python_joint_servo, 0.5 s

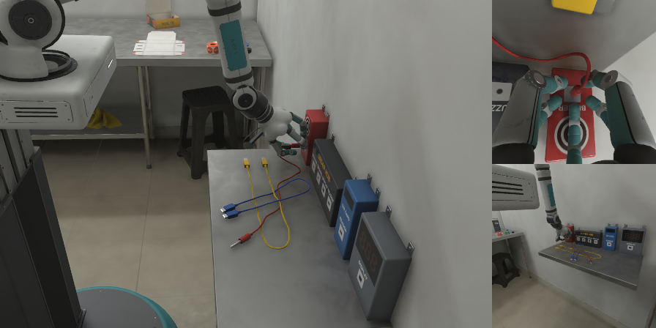R joints -28 62 104 16 -32 -42, 645 266 861, 68 19 -71, 39 72 57, 35, tips 0 -29 146, 29 -10 146, 16 22 146, -12 17 144, -26 -9 146. Torso joints 825. Camera 398 -819 1511, 8 83 -55, 100 -6 4
arm.servo_j([-0.483, 1.084, 1.812, 0.287, -0.550, -0.724])
arm.gripper.move(0.035)
arm.move_thumb(0.000, -0.029, 0.146)
arm.move_index(0.029, -0.010, 0.146)
arm.move_middle(0.016, 0.022, 0.146)
arm.move_ring(-0.012, 0.017, 0.144)
arm.move_little(-0.026, -0.009, 0.146)
torso.move(0.825)

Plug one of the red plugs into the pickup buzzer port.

arm.servo_j([-0.537, 1.095, 1.824, 0.460, -0.619, -0.761])
arm.gripper.move(0.050)
arm.move_index(0.027, -0.009, 0.146)
arm.move_ring(-0.026, 0.034, 0.150)
arm.move_little(-0.027, -0.008, 0.146)
